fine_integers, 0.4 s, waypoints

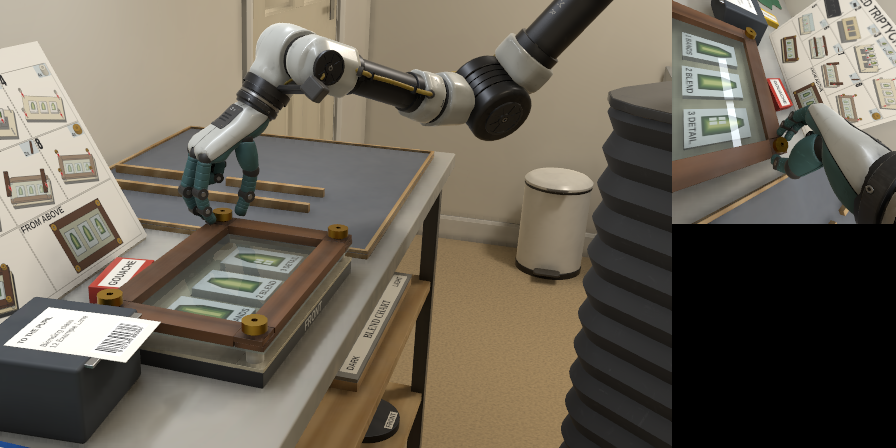R 532 -410 69, -1 -1 -100, 100 -4 -1, 31, tips 15 24 124, 24 70 126, 6 70 125, -10 40 65, -22 39 59. Base. Camera 988 506 434, -53 -77 -35, -83 56 3
53231,-41046,6852,-22698,-21711,181,3122,1520,2385,12398,2414,7032,12567,610,6982,12516,-986,4012,6527,-2167,3933,5873,0,0,0

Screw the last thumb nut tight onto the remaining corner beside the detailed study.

53356,-41083,6871,-12508,-28804,66,3193,1536,2394,12399,2420,7040,12569,609,7018,12514,-988,4015,6593,-2143,3930,5885,-6,-29,1
